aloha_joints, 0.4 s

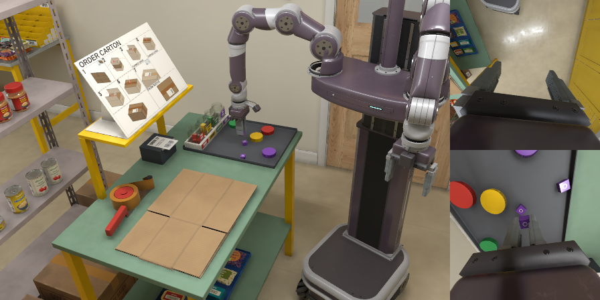R joints 64 59 20 98 3 3 4, 210 -499 82, 0 1 -100, 95 32 0, 20. L joints 19 15 32 100 0 34 -19, 399 302 304, 0 0 -100, 0 100 0, 94. Torso joints 873. Base. Camera 1380 639 1080, -57 -61 -56, -69 72 -8
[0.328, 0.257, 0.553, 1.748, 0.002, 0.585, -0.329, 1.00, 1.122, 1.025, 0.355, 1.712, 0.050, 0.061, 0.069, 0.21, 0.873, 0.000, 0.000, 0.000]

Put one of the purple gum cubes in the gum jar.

[0.327, 0.257, 0.553, 1.748, 0.001, 0.585, -0.327, 1.00, 1.281, 1.079, 0.229, 1.513, -0.009, 0.327, 0.037, 0.00, 0.873, 0.000, 0.000, 0.000]
